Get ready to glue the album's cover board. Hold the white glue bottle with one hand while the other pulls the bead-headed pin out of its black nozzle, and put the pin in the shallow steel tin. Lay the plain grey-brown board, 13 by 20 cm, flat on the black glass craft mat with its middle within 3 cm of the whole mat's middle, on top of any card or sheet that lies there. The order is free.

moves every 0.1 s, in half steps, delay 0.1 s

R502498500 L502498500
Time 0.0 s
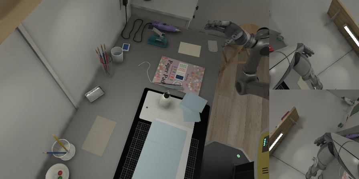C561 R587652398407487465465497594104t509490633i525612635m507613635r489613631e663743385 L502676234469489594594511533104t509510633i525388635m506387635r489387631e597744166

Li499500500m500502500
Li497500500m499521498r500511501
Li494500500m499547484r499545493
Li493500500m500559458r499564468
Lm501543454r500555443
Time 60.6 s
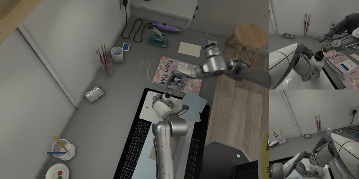C561 R540703356453571447425500566011t515531634i516570635m507547580r490543572e642723398 L538728355536568563587500450042t513481634i525424636m507423635r489429631e538717225

Lt499469492
Lt499469492
Lt499469492
Lt500469492
Rt500503500i500498500 Lt500469492
Rt501505500i500495500 Lt500469492
Rt501505500 Lt500469492
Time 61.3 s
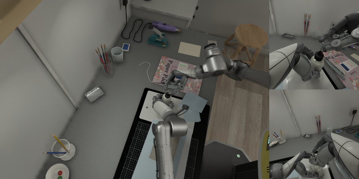C561 R540703356453571447425500566008t516534634i516568635m507547580r490543572e642723398 L538728355536568563587500450042t513481634i525424636m507423635r489429631e538717225

Rt501505500i501495500 Lt500469492
Rt501505500i501495500 Lt500469492
Ri501495500 Lt500469492
Rt501504500i500495500 Lt500469492
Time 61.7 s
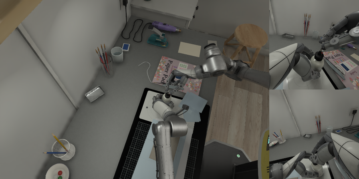C561 R540703356453571447425500566000t517540634i518562636m507547580r490543572e642723398 L538728355536568563587500450042t513481634i525424636m507423635r489429631e538717225

Rt501504500i500495500 Lt500469492
Rt501504500 Lt500469492
Ri500500499 Lt500469492
Rt500504498i501494498r500500499 Lt500469492
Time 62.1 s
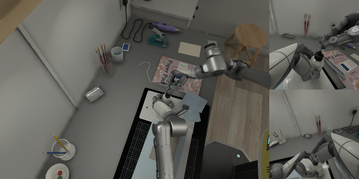C561 R540703356453571447425500566000t517542635i517560636m507547580r490543572e642723398 L538728355536568563587500450042t513481634i525424636m507423635r489429631e538717225

Rt501508497i502490497m500500497r500500497 Lt500469492
Rt501510496i502487496 Lt500469492
Rt501510497m500500496r500500497 Lt500469492
Rt501510497m500500497r500500497 Lt500469492
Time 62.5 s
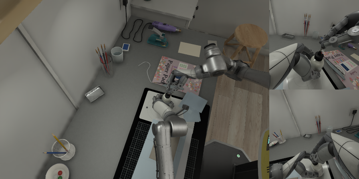C561 R540703356453571447425500566000t517543634i518558636m507547577r490543569e642723398 L538728355536568563587500450042t513481634i525424635m507423635r489429631e538717225

Rt501510497m500500497r500500497 Lt500469492
Rt501511496m500500497r500500497 Lt500469492
Rt501511496m500500497r500500497 Lt500469492
R502496498t501510496i502490496m500500497r500501497 Lt500469492
R502494498t500506498i501493498m500500497r500501497e495506495 Lt500469492
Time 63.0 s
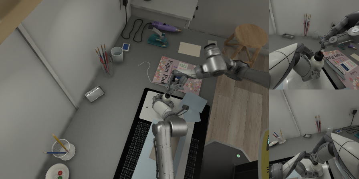C561 R540703356453571447425500566000t517543634i518558636m507547573r490543564e642723398 L538728355536568563587500450042t513481634i525424635m507423635r489429631e538717225

R502494498t500504499i501495499m500501498e493504495 Lt500469492
R501494496t500503499i501495498r500501500 Lt500469492m499513496
R500492498t500502500i501497499m500500501 Lt500469492
R500490498r500501502 Lt500469492
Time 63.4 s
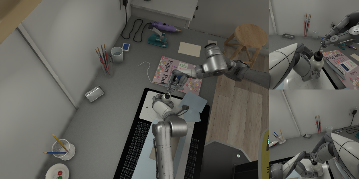C561 R540702356453571447425500566000t518545633i518556635m507548570r490545562e641723397 L538728355536568564587500450042t513481634i525424635m507423635r489430631e538717225

R502490498i500496499m500500502 Lt500469492
R501492496 Lt500469492
Rt500503499m500500501 Lt500469492
R500498498t500504499 Lt500469492
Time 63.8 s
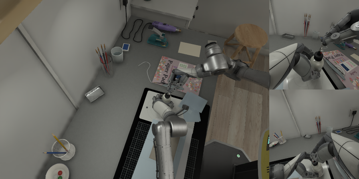C561 R540701356453571447425500566000t518544634i518556635m507548572r490545564e641723398 L538728355536568564587500450042t513481634i525424635m507423635r489430631e538717225

Rt500506498i501494498 Lt500469492
Rt500507498i501493498m500500499r500500499 Lt500469492
Rt500506498 Lt500469492
Rt499500499i500499499m500500502r500499502 Lt500469492
Rt499492500i499510501m500499506r500499505 Lt500469492
Rt498488500i498514500m500500507r500499506 Lt500469492
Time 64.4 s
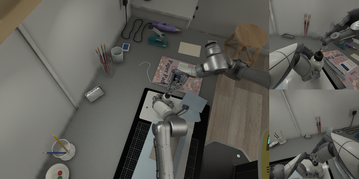C561 R540701356453571447425500566000t517542634i518558635m507547574r490544566e641723398 L538728355536568563587500450042t513481634i525424635m507423635r489430631e538717225

Rm500500506r500499506 Lt500469492
Rm500500502 Lt501469492
Ri500502500m500500501 Lt501469492
Lt501469492
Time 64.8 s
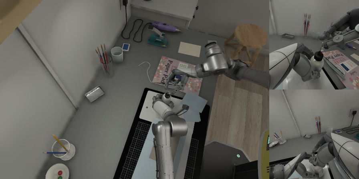C561 R540701356453571447425500566010t515532634i517569636m507547580r490543572e641723398 L538728355536568563587500450042t513481634i525424635m507423635r489430631e538717225

Lt501469492
Lt501469492
Lt501469492
Lt501469492
R502500498 Lt501469492r500502500
R502504498 Lt501469492
R501508496 Lt501469492
R501510496 Lt501469492
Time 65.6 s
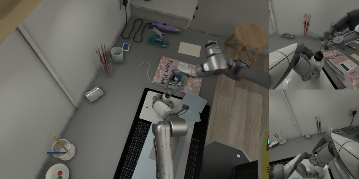C561 R540702356453571447425500566010t515532634i517569636m507547580r490543572e641723397 L538728355536568563587500450042t513481634i525424635m507423635r489429631e538717225

R501510496 Lt501469492r500503499
Lt501469492
Lt501469492
Lt501469492
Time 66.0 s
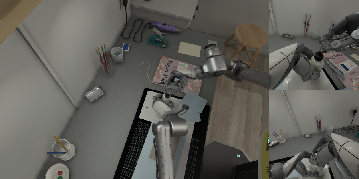C561 R540704356453571447425500566010t515532634i517569636m507547580r490543572e642724397 L538728355536568563587500450042t513481634i525424635m507423635r489430631e538717225

Lt501469492
Lt501469492
Lt501469492
Lt501469492
Lt501469492
R501498496 Lt501469492
Lt501469492
Lt501469492
Lt501469492
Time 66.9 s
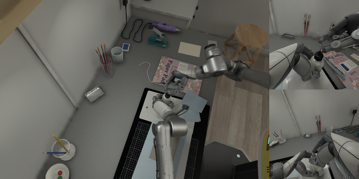C561 R540704355453571447425500566010t515532634i517569636m507547580r490543572e642724397 L538728355536568563587500450042t513481634i525424635m507423635r489430631e538717225

Lt501469492
Lt501469492
Lt501469492
Rt500503500i500497500 Lt501469492
Rt501505500i500494500 Lt501469492
R499498496t501505500 Lt501469492
Rt501505500i501494500 Lt501469492i498515497
Rt501504500i501494500 Lt501469492
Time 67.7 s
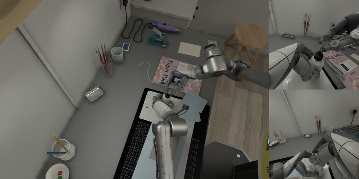C561 R540704355453571447425500566003t516536634i517564636m507547580r490543572e642724397 L538728355536568563587500450042t513481634i525424635m507423635r489429631e538717225

Rt501504500i501494500 Lt501469492
Rt501504500i501494500 Lt501469492
Rt501504500i500499499 Lt501470493r501502499
Rt501504500 Lt500471493i498514496
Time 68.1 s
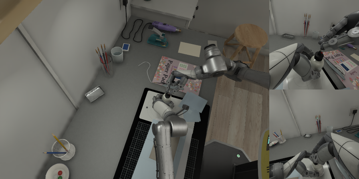C561 R540704355453571447425500566000t517541634i518559637m507547580r490543572e642724397 L538728355536568564587501450042t513481634i525424636m507423635r489430631e538717225

R502498498 Lt500471493m499512496
Rt500503499i501492499r500500499 Lt500472494i498513497r500501500
Ri502490498m500500497r500500497 Lt500471493
Rt500502499 Lt501471493i498514497
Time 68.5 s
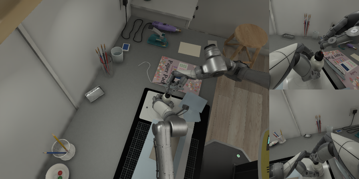C561 R540704355453571447425500566000t517543634i517559636m507547580r490543571e642724397 L538728355536568563587500450042t513482634i524424636m506423635r489429631e538717225

Rt500505498i501492497m500500496r500500497 Lt501470493m500512496
Rt501509498i500496499m500500497r500500497 Lt501470493r500502500
Rt501511497i500496499m500500497r500500497 Lt501470493
Rt501511496i501496498m500500497r500500497 Lt500470493
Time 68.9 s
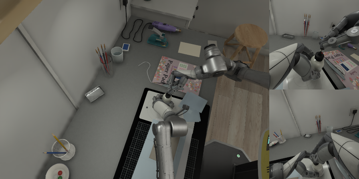C561 R540704355453571447425500566000t517542635i518553635m507547575r490544567e642724397 L538728355536568564587501450042t513482634i524424636m507423635r489429631e539717225

Rt501510497i501493498m500500497r500500497 Lt500471493
Rt500508497i501491497m500500497r500501497 Lt500471493
Rt500506498i501491497m500500497r500501497 Lt500471493
Rt500507497i502489496m500500497 Lt500471493
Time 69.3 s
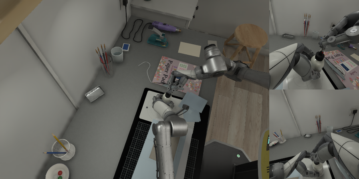C561 R540704355453571447425500566000t518547633i518553635m507548571r490544563e642724397 L538728355536568563587501450042t513482634i524424636m507423635r489429631e538717226

Rt500508497m500501497r499501498 Lt500471493
Rt501510497i502489496 Lt500471493
Rt501510497r500501499 Lt500471493
Rt501510497r500502499 Lt500471493
Rt501510497i502491496r500501500 Lt500471493
Rt500503498i500499499m500499503r500499503 Lt500471493
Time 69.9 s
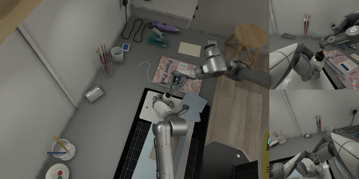C561 R540704355453571447425500566000t518545634i519551634m507548568r489546560e642724397 L538728355536568563587501450042t513482634i524424636m507423635r489429631e538717226

Rt499492500i498512501m500499506r500499506 Lt500471493
Rt497486500i497520502m499499511r500498509 Lt500471493
Rt498486501i497518501m500499508r500498507 Lt500471493
Rm500500506r500499505 Lt500471493
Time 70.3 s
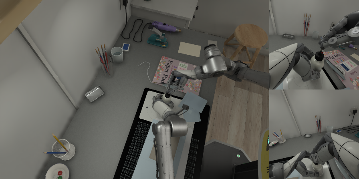C561 R540704355453571447425500566003t516536634i517565636m507547577r489544568e642724397 L538729355536568563587500450042t513482634i524424636m506423635r489429631e538717225

Ri499503499m500500502r500499502 Lt500471493
Rr500500501 Lt500471493
Ri500499500 Lt500471493
Lt500471493
Lt500471493
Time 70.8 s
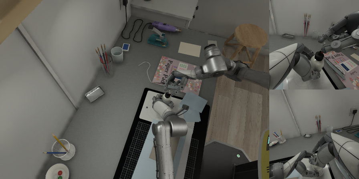C561 R540704355453571447425500566012t515530634i516571636m507547580r489543571e642724397 L538729355536568563587500450042t513482634i524424636m506423635r489429631e538717225

Lt500471493
R502496500498498500500 Lt500471493
R500494502498490500500 Lt500471493
R501494504500480500500 L502498498500502500500t499471493i499513497
R499492506500472502500 L502498500500508500500t499471493r500503499
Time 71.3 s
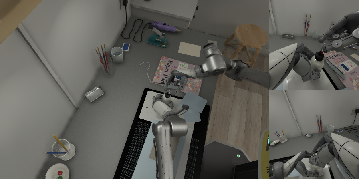C561 R540703356457571443421500561012t515530634i516571636m507547580r489543571e643723398 L538729355537568563586500450042t513482634i524424636m506423635r489429631e538716225

R499492508500466502500e504486514 L500496500500516500500t499471493
R499490508500464500500e498486512 L500496500500522500500t499471493
R497490509500464500500e492484511 L498496500502526500500t499471493r500502499
R497492507500464500500e487486510 L498496498502526500500t499471493
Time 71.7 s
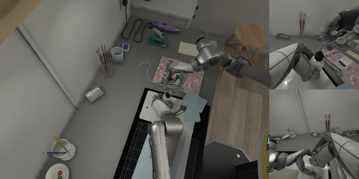C561 R540702357473571435408500539012t515531634i516571636m507547580r489543571e643719402 L539728356545569557578500437042t513482634i524424636m506423635r489429631e534711225

R497494505500464502500e479490505 L498496498502526500500t499471493
R496494503500464502500 L498496500500526500500t499471493
R496496501498464500500 L498498500500524500500t499471493r500501500
R494496499498464500500 L500500500502520500500t499471493
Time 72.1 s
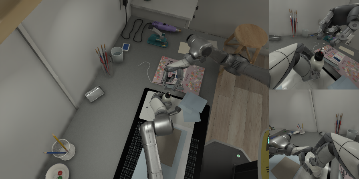C561 R540701358490570430401500513012t515531634i516571636m507547580r489543571e639717403 L538728356555569547565500424042t513482634i524424636m506423635r489429631e532707226

R493498497500464500500 L500500500502514500500t499471493
R493500495500466500500 Lt499471493m500511497
R493500497500470500500 L502500498t499471493
R495500497500476500500 Lt499471493
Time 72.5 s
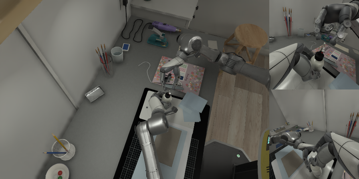C561 R539701358508570429401499488012t515531634i516571636m507547580r489543571e631714402 L538729356558568544560500420042t513482634i524423636m506423635r489429631e532707227

R497498496502482500500 Lt499471493
Lt499472493
Lt499471493
Lt499471493
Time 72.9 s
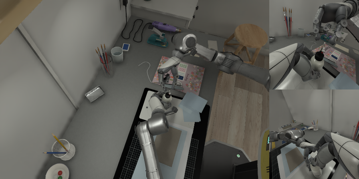C561 R539701358514571430402500480012t515531634i516571636m507547580r489543571e628713402 L538729356558568544560501420042t513481634i524423636m507423635r489429631e532707227

Lt499470492i499514496m500512496
Lt499470492
Lt499471492
R502500498 Lt499469492i499515496r500502500
R503504493 Lt499468492
R505510491 Lt499468492m500513496
R506512489 Lt499469492r500503499
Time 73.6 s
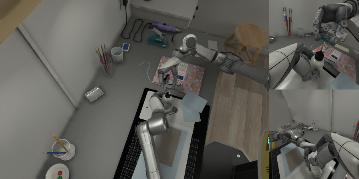C561 R539702357514571431402500480012t515531634i516571636m507547580r489543571e628714402 L538729356558568544560500420042t513481634i525423636m507423635r489429631e532707227

R507510491 Lt499469492
Lt499469492m499512496
R501500496 Lt499469492
Lt499470492
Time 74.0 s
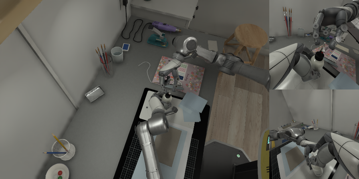C561 R540704356514571430402500480012t515531634i516571636m507547580r489543571e629715402 L538729356558568544560500420042t513481634i525424636m507423635r489429631e532707227

Lt499470492
Lt499469492
Lt499469492
Lt499469492
Lt499469492
Lt499469492
Lt499469492
Rt500503500i500497500 Lt499469492
R502496498t501505500i500494500 Lt499469492
Rt501505500 Lt499469492
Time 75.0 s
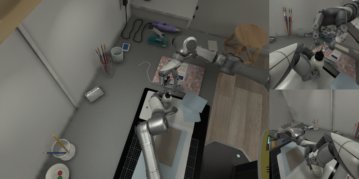C561 R540704356514571430402500480009t516533634i516568636m507547580r489543571e629715402 L538729356558568544560500420042t513481634i525424636m507423635r489429631e532707227

Rt501505500i501494500 Lt499469492
Rt501505500i501494500 Lt499469492
Rt501504500i501494500 Lt499469492
Rt501504500i501494500 Lt499469492
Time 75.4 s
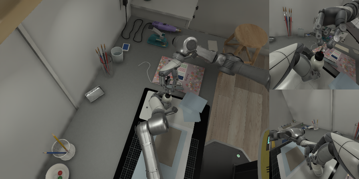C561 R540704356514571430402500480000t517539634i517561636m507547580r489543571e629715402 L538729356558568544560500420042t513481634i525424636m507423635r489429631e532707227

Rt501504500i501495500 Lt499469492
Rt501504500i500499499 Lt499469492
Rt501504500i500500499 Lt499469492
Rt500501499i500494498 Lt499469492
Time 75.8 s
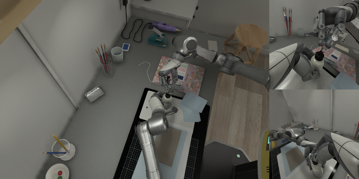C561 R540704356514571430402500480000t517542635i518559636m507547580r489543571e629715402 L538729356558568544560500420042t513481634i525424636m507423635r489429631e532707227

Rt500506498i501490497m500500499r500500499 Lt499469492
Rt501509496i502488496m500500496r500500497 Lt499469492
Rt501511496i501491497 Lt499469492r501502500
Rt501511496m500500497r500500497 Lt499469492
